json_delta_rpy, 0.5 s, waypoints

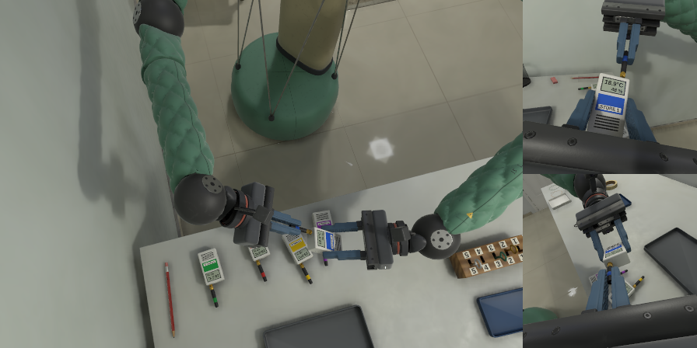R 704 525 214, -43 69 -59, 84 54 3, 7. L 673 597 170, 65 -73 -22, -76 -62 -18, 44. Camera 845 559 923, -25 -21 -95, -65 76 0

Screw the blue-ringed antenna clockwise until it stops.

{"right": {"position": {"x": 0.2, "y": -0.5, "z": 0.0}, "rotation": {"roll": -27.0, "pitch": 24.1, "yaw": -32.9}, "grip": 0.00}, "left": {"position": {"x": -0.4, "y": -0.1, "z": 0.3}, "rotation": {"roll": -0.1, "pitch": -0.2, "yaw": -0.3}, "grip": 0.31}}
